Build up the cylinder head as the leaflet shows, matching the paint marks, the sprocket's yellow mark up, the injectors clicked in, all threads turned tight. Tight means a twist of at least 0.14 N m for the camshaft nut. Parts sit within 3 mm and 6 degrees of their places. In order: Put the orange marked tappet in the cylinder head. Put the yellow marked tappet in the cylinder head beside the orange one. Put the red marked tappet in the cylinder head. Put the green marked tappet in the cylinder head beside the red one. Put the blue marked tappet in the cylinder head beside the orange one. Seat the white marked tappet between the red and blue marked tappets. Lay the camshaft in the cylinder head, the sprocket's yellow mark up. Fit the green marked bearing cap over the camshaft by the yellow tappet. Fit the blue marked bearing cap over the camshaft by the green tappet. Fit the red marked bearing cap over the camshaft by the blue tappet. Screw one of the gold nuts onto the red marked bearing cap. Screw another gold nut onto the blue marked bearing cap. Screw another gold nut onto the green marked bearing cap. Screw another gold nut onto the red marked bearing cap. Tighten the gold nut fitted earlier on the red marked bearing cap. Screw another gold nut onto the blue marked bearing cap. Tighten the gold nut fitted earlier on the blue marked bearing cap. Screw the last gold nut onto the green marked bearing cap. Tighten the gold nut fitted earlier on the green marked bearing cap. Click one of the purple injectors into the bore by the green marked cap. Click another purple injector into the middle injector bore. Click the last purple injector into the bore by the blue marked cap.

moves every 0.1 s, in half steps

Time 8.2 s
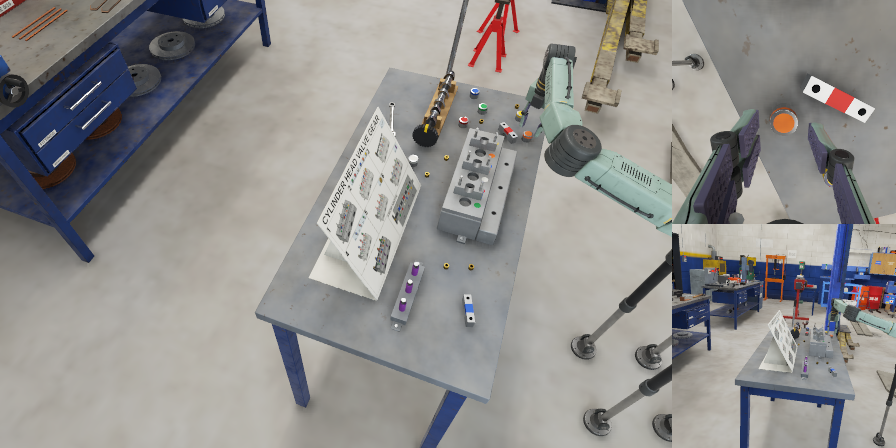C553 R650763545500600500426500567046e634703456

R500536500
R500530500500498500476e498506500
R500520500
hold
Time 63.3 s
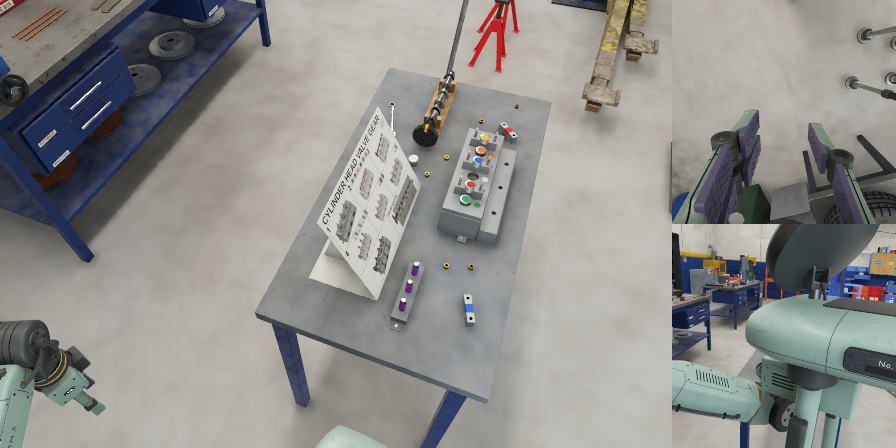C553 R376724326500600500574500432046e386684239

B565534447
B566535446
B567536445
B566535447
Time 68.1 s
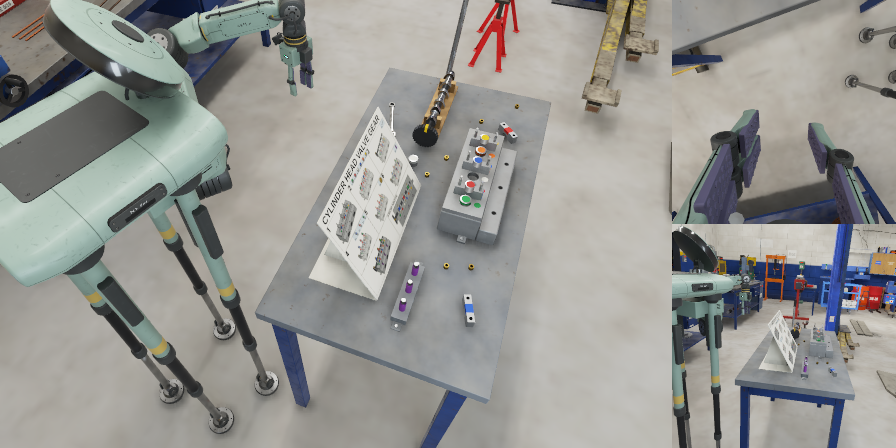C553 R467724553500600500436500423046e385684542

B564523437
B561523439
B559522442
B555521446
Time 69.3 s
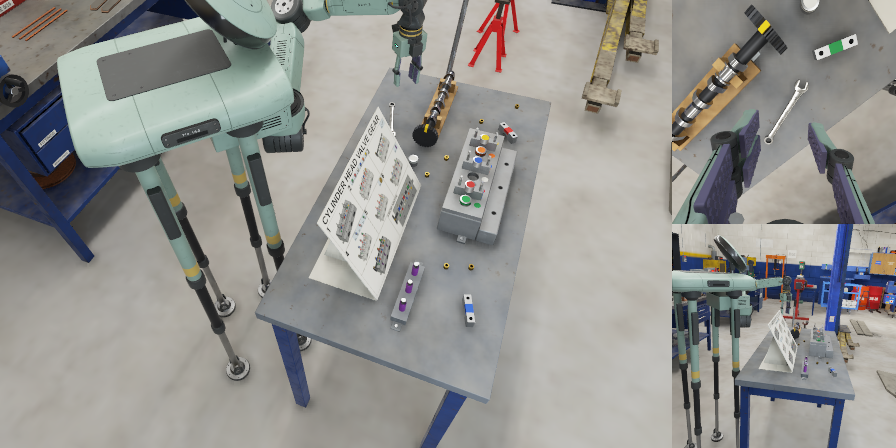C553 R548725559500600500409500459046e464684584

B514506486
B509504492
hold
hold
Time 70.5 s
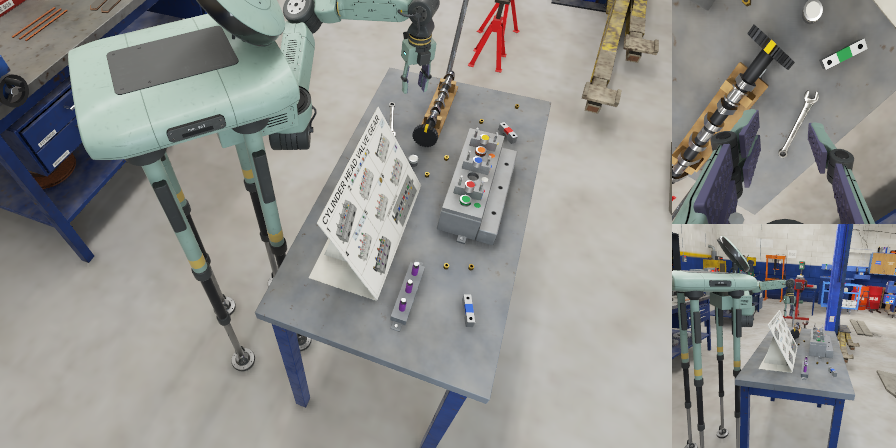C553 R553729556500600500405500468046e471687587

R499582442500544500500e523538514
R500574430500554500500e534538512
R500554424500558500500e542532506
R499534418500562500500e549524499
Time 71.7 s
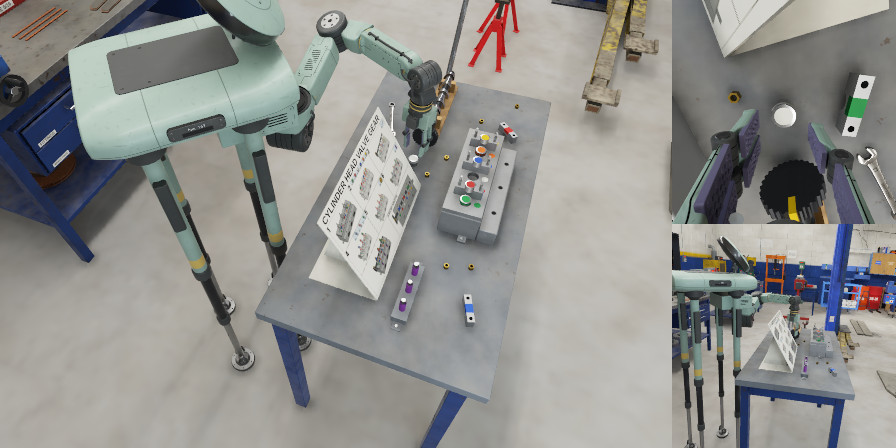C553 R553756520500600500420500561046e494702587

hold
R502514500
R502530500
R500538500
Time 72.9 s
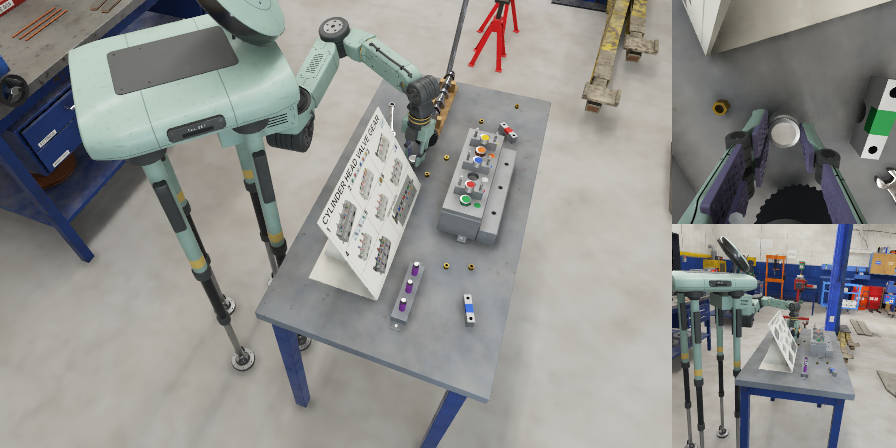C553 R554768520500600500420500560029e495708588

hold
hold
R500500498500500500490
hold
hold
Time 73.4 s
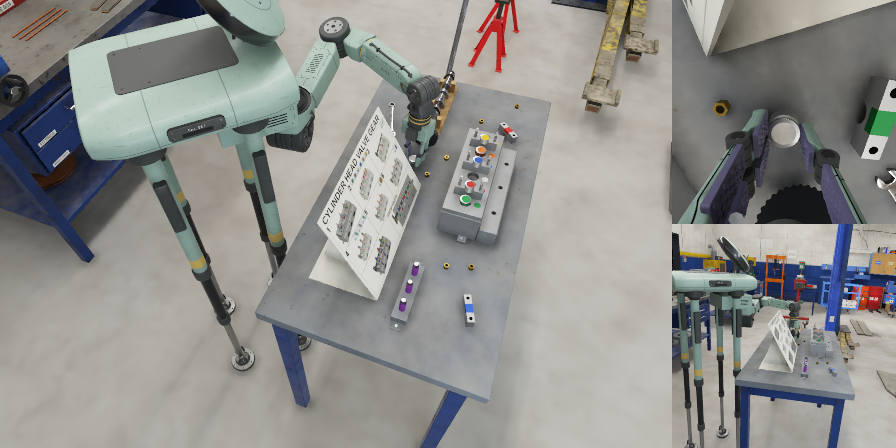C553 R554768520500600500420500561029e495708588

hold
hold
hold
R500490500
R498476500
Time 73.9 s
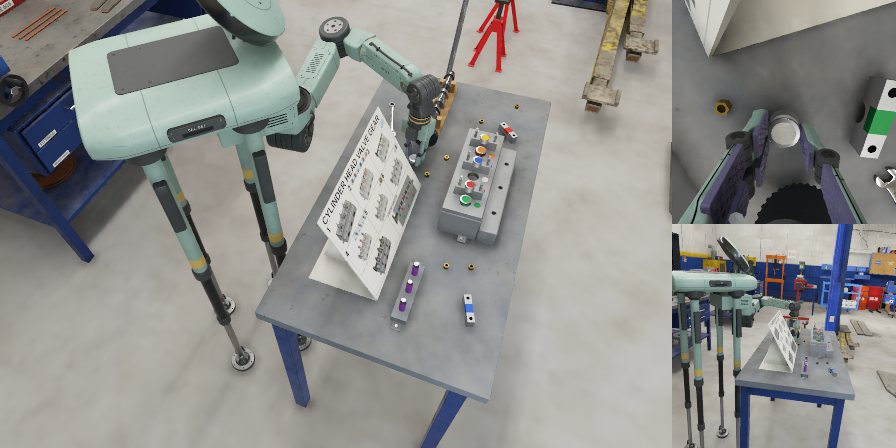C553 R554767520500600500420500561029e495708588

R500464500
R502456499
R511444490e511468486
R520432476e526458475
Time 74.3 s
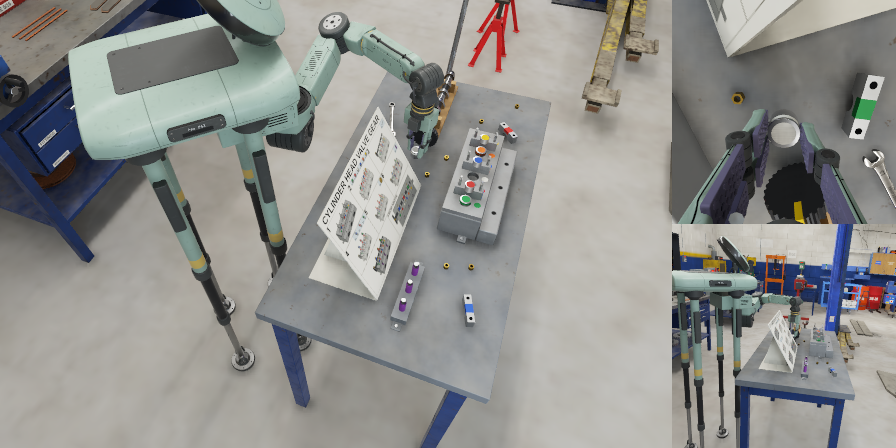C553 R555756518500600500420500560029e496703587

R536422461e544454463
R546416451e556454454
R552414445e562454445
R553418443e559456440
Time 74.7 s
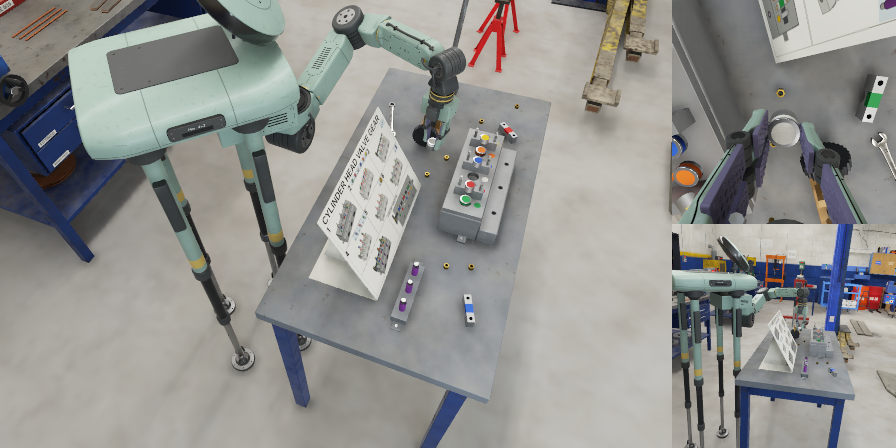C553 R565738508500600500420500560029e507694578

R555422441e557458433
R558424438e556460429
R561434434e557466423
R566446431e559474417
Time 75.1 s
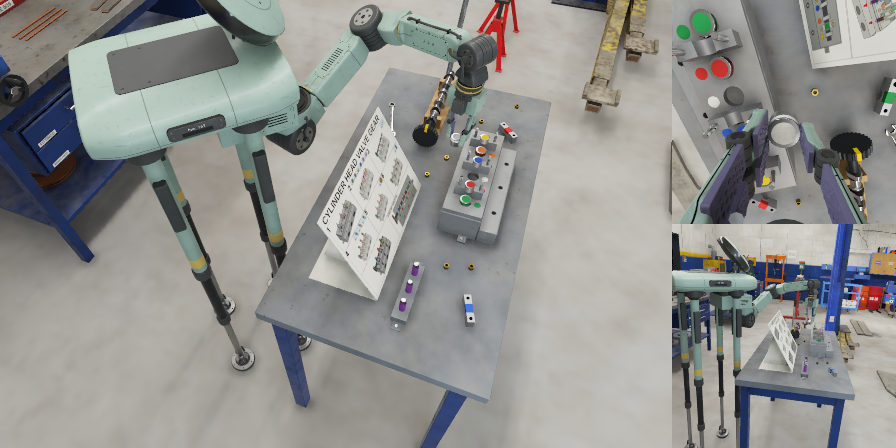C553 R578723494499600500420500560029e519685562

R566474431e556488421
R560498436e550498430
R541518456
R524526477
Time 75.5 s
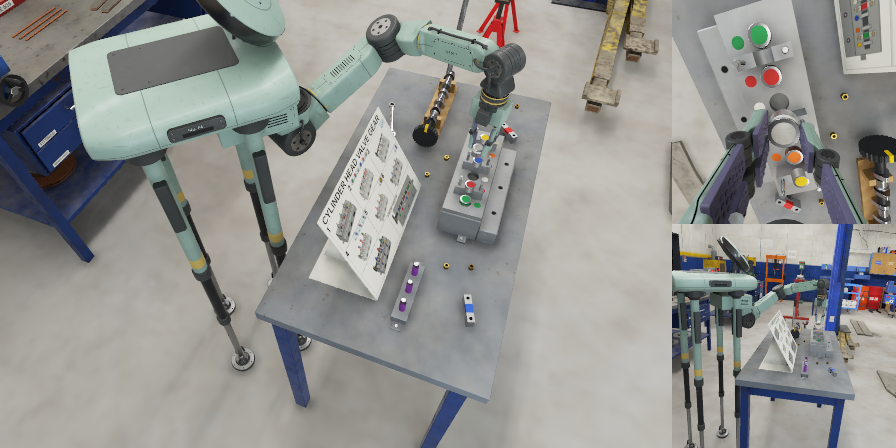C553 R588722483499600500420499561029e530684547

R510520492
hold
R500502500
hold
R500506500
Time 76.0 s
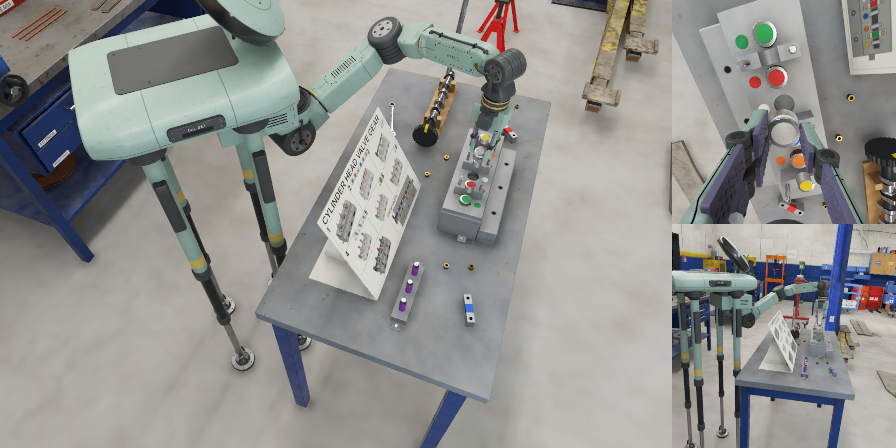C553 R590725482500600500420500560029e531686547

R500530502
R501558502e505522515
R503580503e506530518
R501582502e506534518
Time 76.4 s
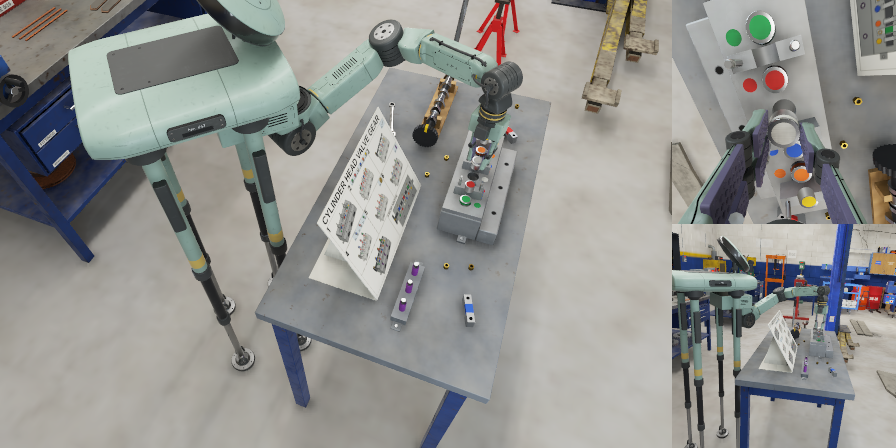C553 R590735482500600500420500560029e532690550

R500562502e505528514
R500536500e504516507
R500524500e503510505
R500520500
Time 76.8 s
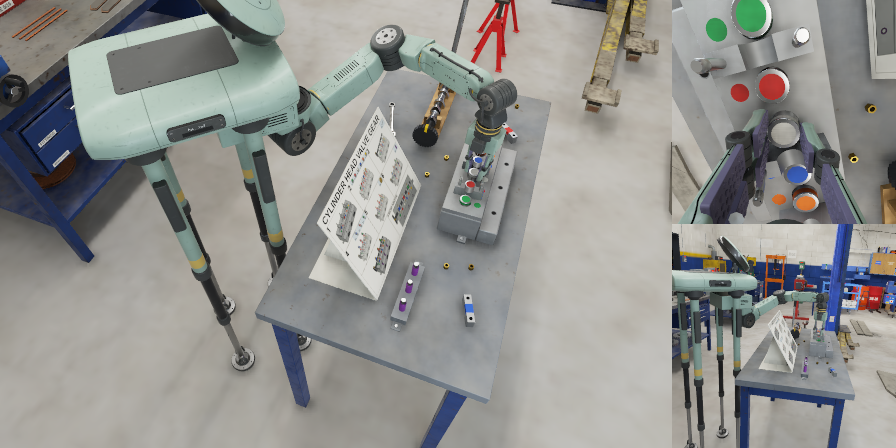C553 R590745482500600500420500560029e533694552

R500512500
hold
hold
R500502500500500500510
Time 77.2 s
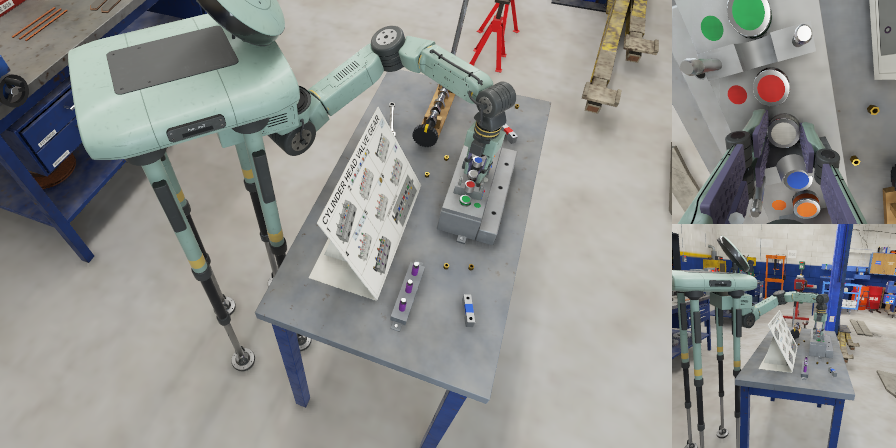C553 R590747482500600500420500560029e533695552

R500502500500500500508
hold
hold
hold
hold
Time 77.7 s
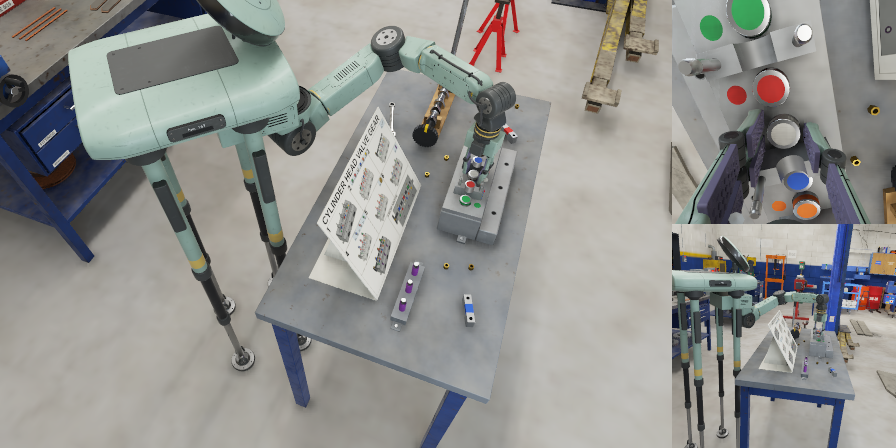C553 R590747482500600500420500560037e533695552

R500470500
R500440500
R498416500e492460482
R500412502500496500511e488456481
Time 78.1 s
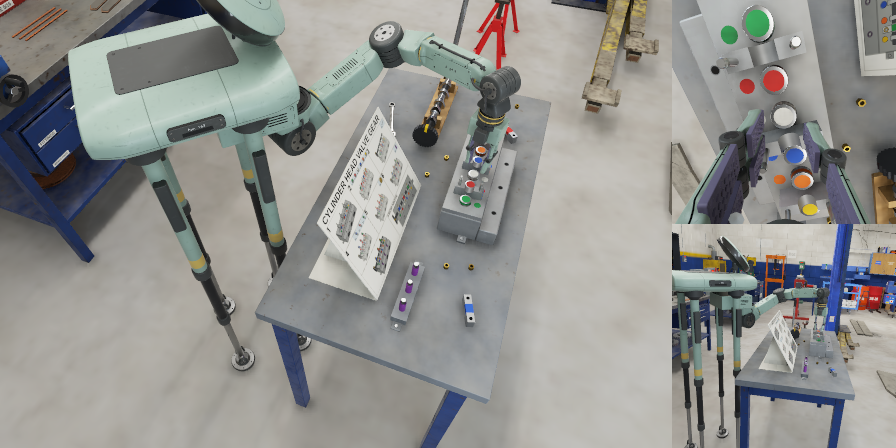C553 R590734483500600500420500560037e532691550

R498426516500482500500
R494454535500462500500e487490513
R491478564500434500500e477502538
R490490586500410500500e459492550
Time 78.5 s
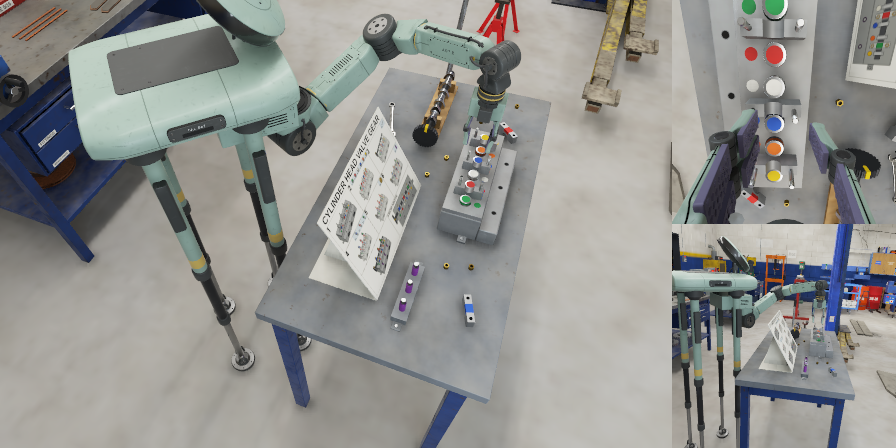C553 R589725492501600500404501527048e528687553

R488498596500398502500e456498557
R488502596500396502500e456506557
R488510596500394500500e450500554
R488516596500394500500e445496549
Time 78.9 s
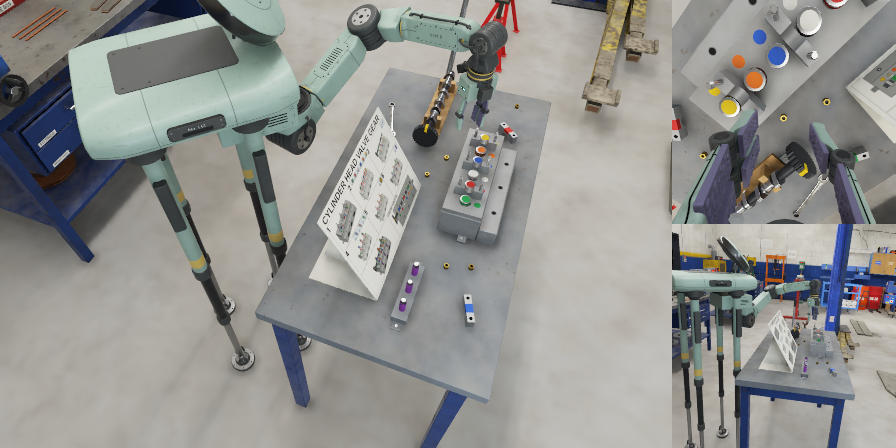C553 R586726513501600500412500452048e518686565

R487518598500394502500e452512548
R488522596500396502500
R487526598502394500500
R488526596502396500500e454514538
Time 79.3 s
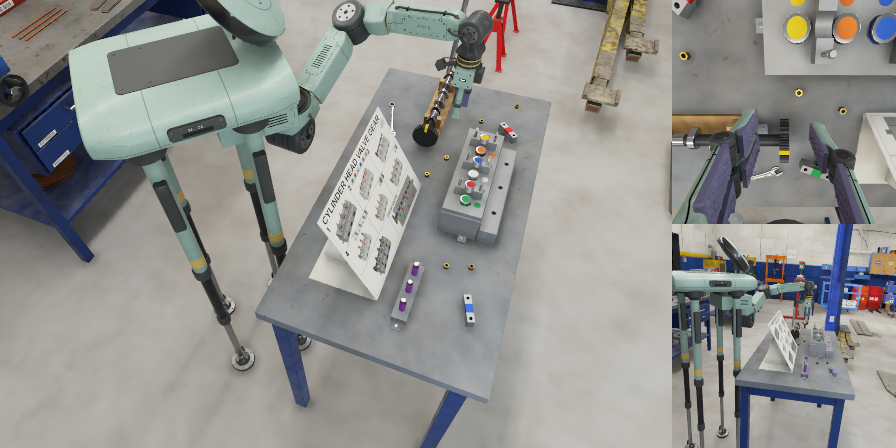C553 R583730534500600500471500404048e506688575

R487528598500394500500e454518538
R489532600500392500500e451508532
R487530598500392500500e451496523
R488528596500394500500e460510523
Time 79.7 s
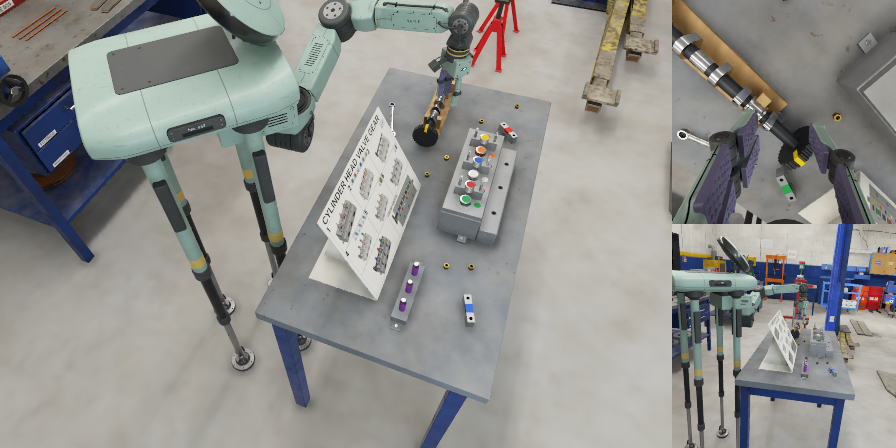C553 R580737555500600500548500412048e496690581

R488534596500396500500e465526527
R487540589502404500500e468524523
R490538568502428500500e478510513
R494534542500454500500
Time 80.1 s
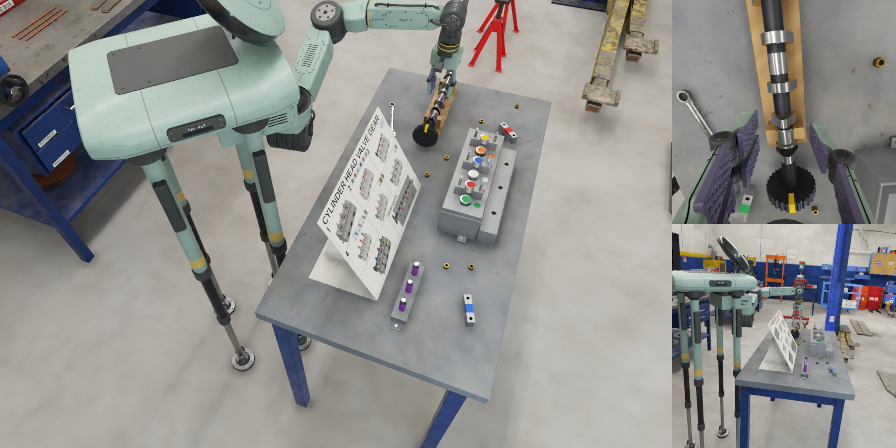C553 R578745571500600500590500457048e490694586

R498522518500476500500
R499508506
hold
hold
R502522500
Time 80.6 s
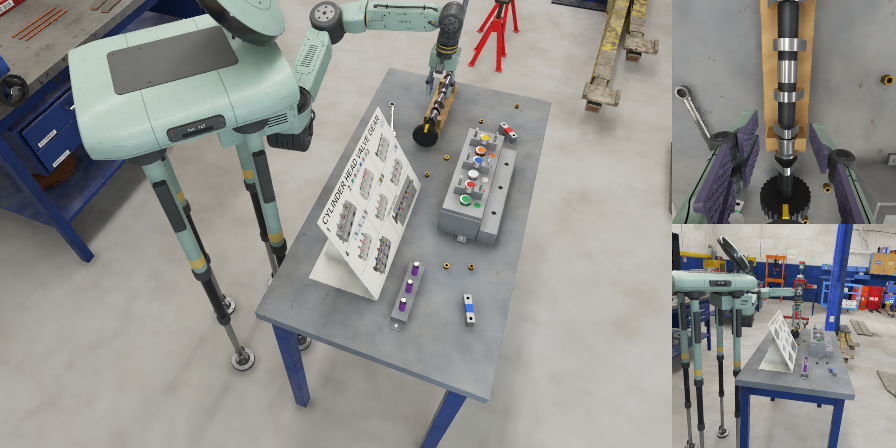C553 R577747573500600500593500463048e489695587

R502544500
R502552500
R500550502e496516507
R500546502
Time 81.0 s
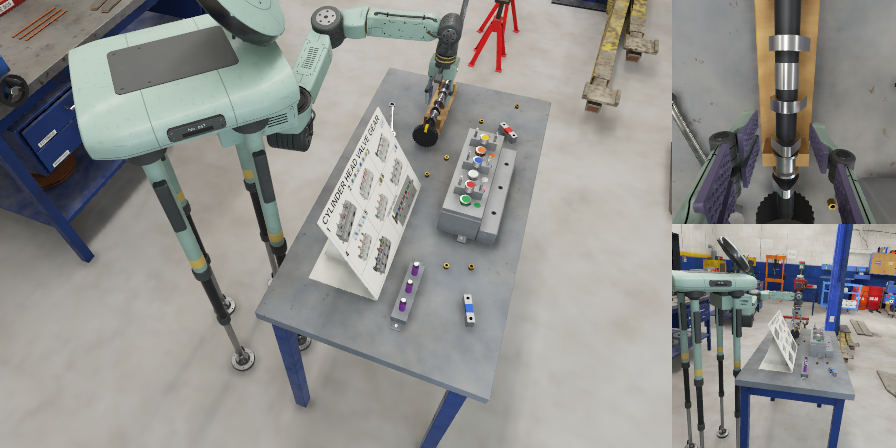C553 R578757573500600500593500463048e489699588

R500540500500500498468
R500526498
R500508500
hold
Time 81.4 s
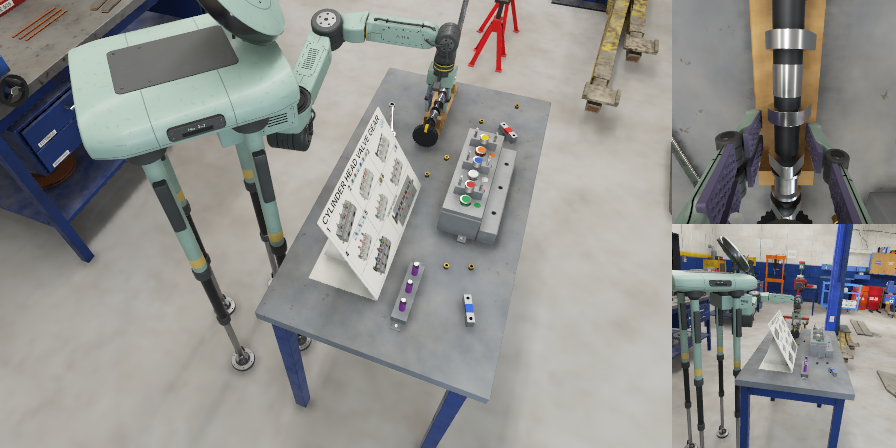C553 R578762573500600500593500463037e488702589

R500500500
hold
hold
hold
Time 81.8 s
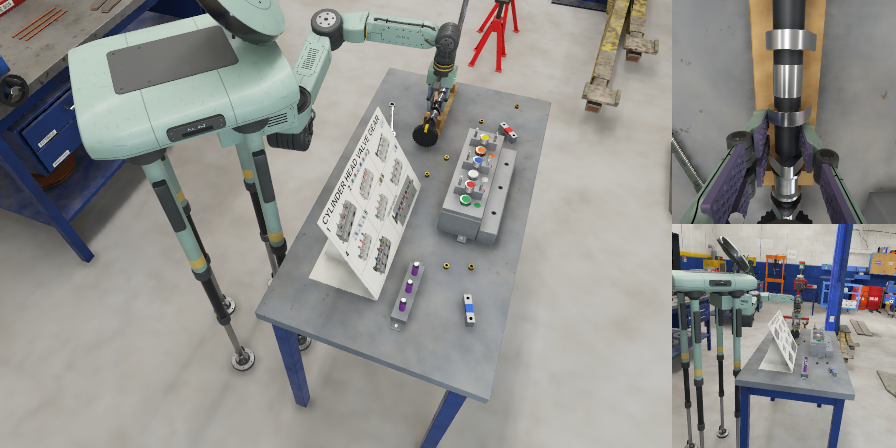C553 R578762573501600500593500463028e488702589

hold
R500478500
R501456496
R503428478500500500500
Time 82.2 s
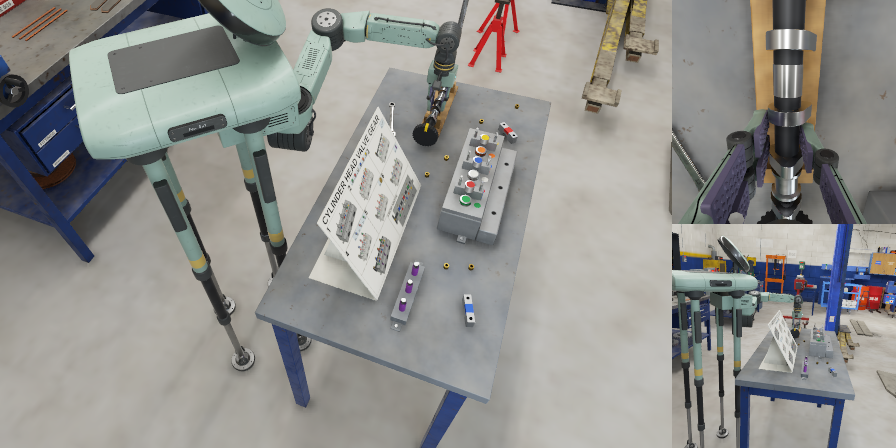C553 R578760573500600500593500463028e489701589

R503414453e513454478
R506402423e521448472
R508408405e533470475
R511416394e543484475
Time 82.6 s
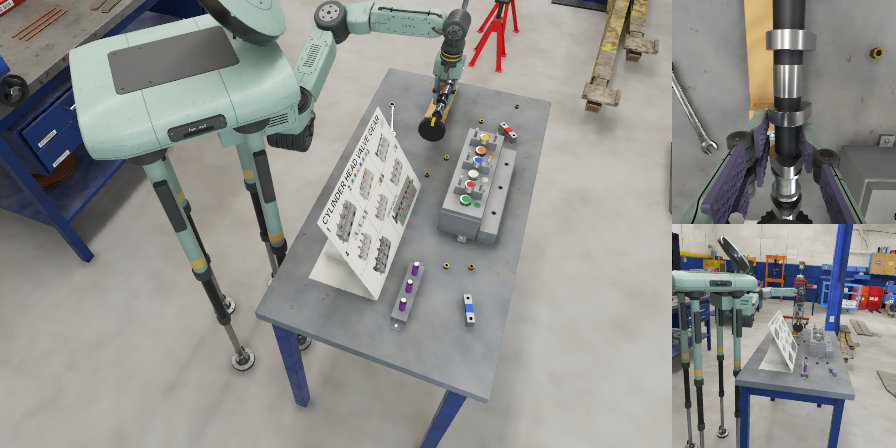C553 R579743559500600501593500463028e493693584

R509428393e544478469
R509426391e544466461
R508424389e546460453
R509428391e554482455
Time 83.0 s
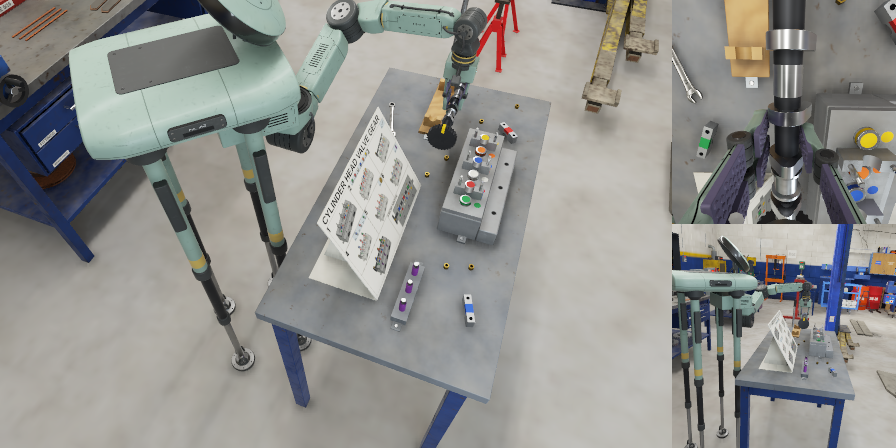C553 R581732539500600501593501463028e503687576

R510432389e559490452
R510440389e554480445
R509446385e550470438
R510456381e555482433
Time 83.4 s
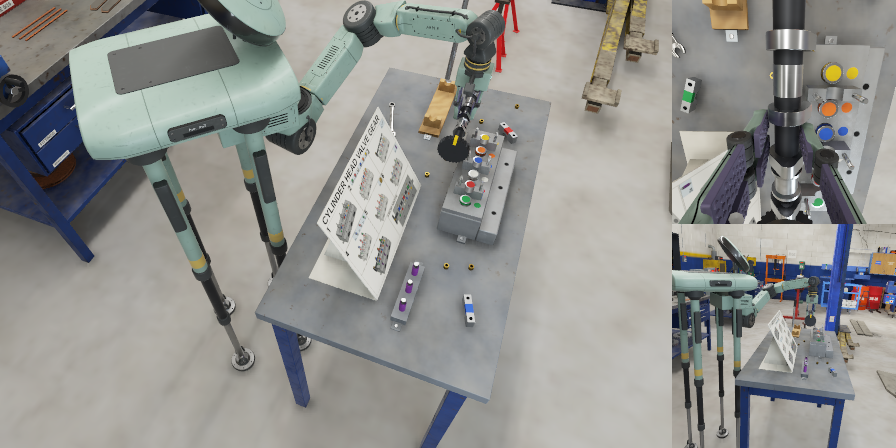C553 R584719511500600501593501463028e516683564

R510468379e563504433
R511482377e563508426
R509494385e548500429
R507508409e536504445
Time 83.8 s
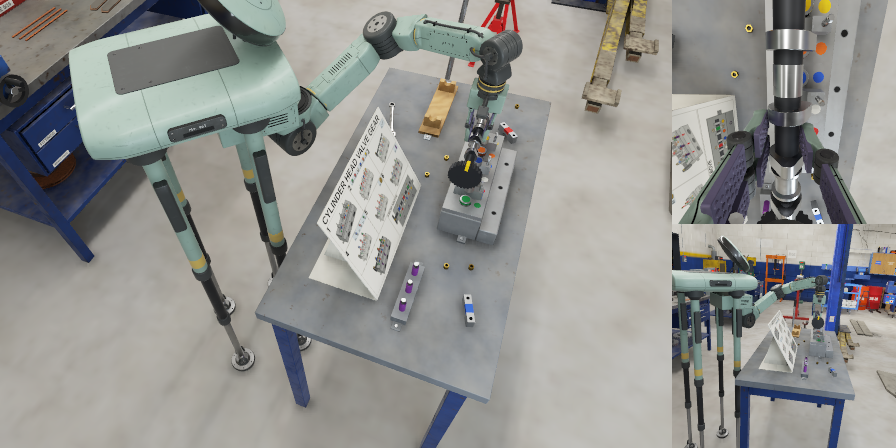C553 R587717486500600501593501463028e529684549

R504520439e521510470
R502536474498502500500e512516495
R499542494e504518511
R499524504e499512514
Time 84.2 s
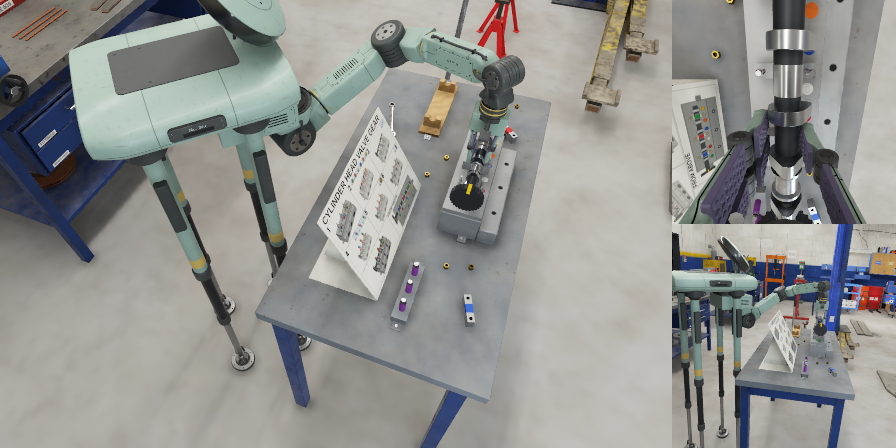C553 R588726477500600501593500462028e533687545

Re499502506
hold
hold
hold
hold
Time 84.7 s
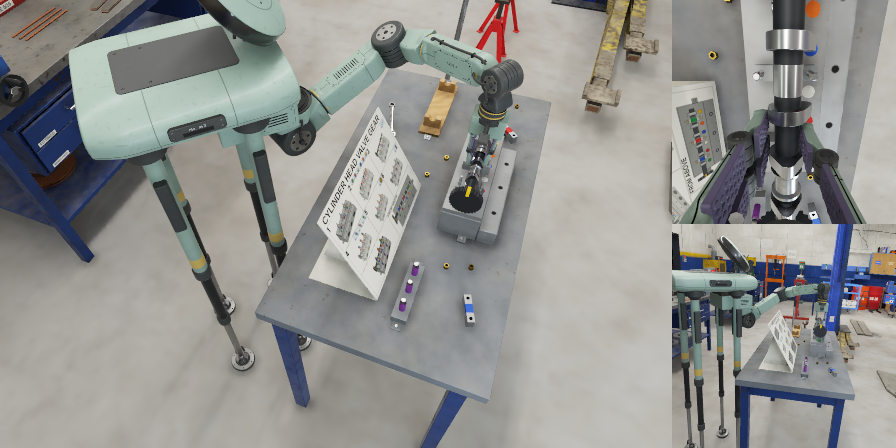C553 R588728477500600501593500462028e533688546

R496486501498500500500
hold
hold
hold
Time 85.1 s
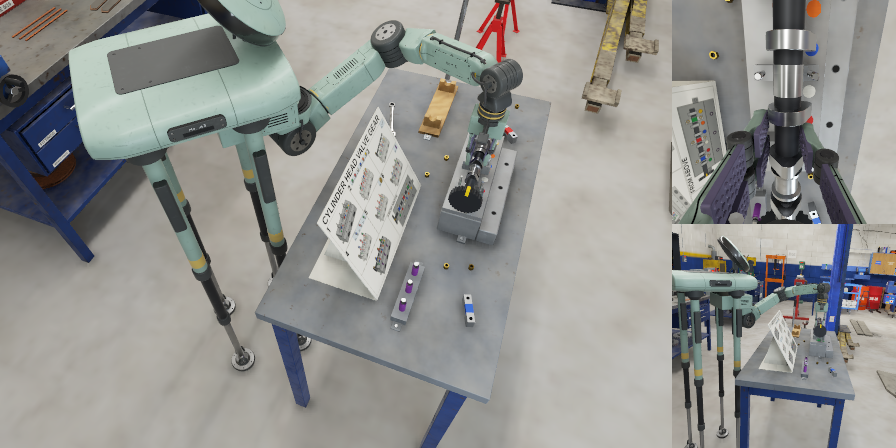C553 R588728478500600500593500462028e533688546

R498502500
R498520500
R498532501e502516511
R498532501e502514511
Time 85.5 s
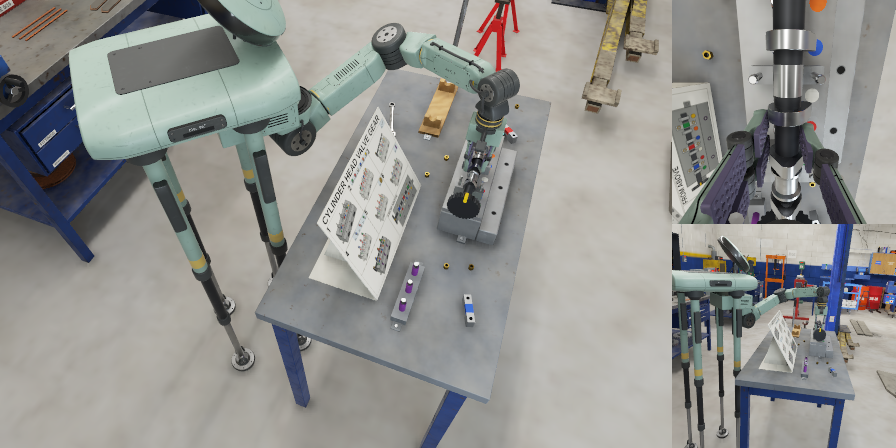C553 R588735478500600500593500462028e533690548

R498524500e500510508
R496516499e501508506
R498510500e501508504
R498506500e499506506
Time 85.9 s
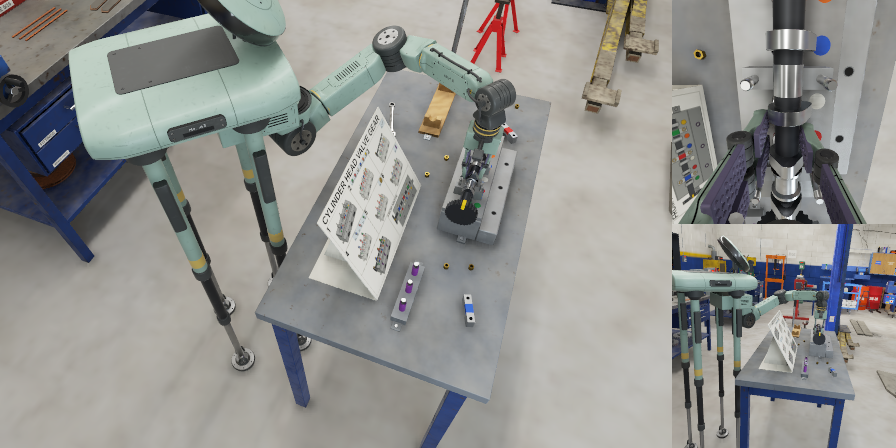C553 R587741478500600500593500462028e534693549

R498500500e500502502
Re498498501
hold
hold
R498498500500500500514
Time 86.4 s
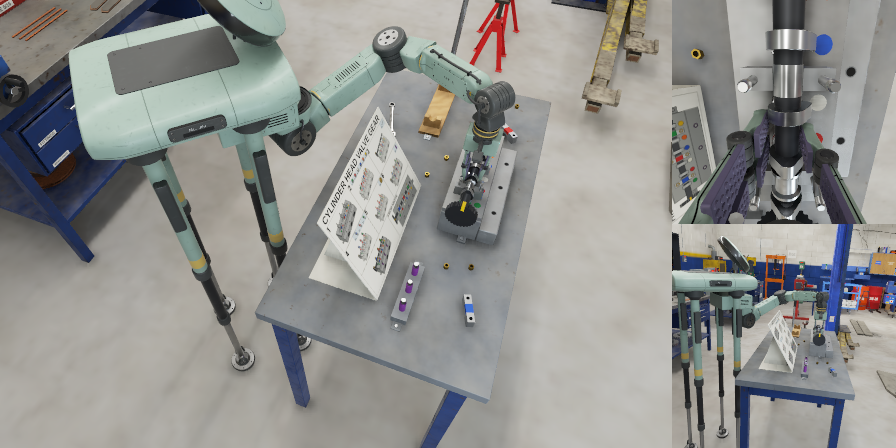C553 R587742477500600500593500462028e534694549

hold
hold
hold
hold
